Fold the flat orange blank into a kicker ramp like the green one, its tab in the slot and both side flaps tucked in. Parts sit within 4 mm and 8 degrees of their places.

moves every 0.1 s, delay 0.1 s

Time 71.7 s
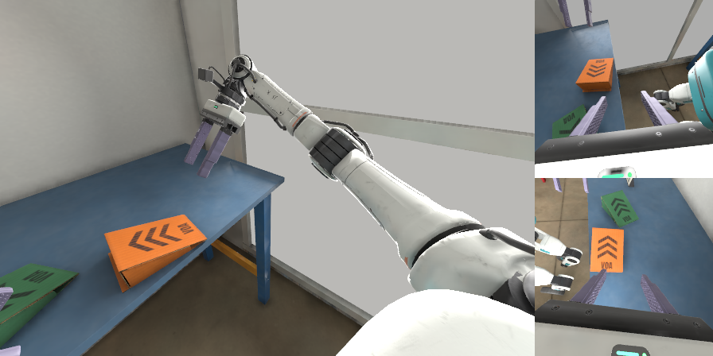C531 R453560356452579462437500578080e534540335 L431561271541574552578500438080e381533167

done
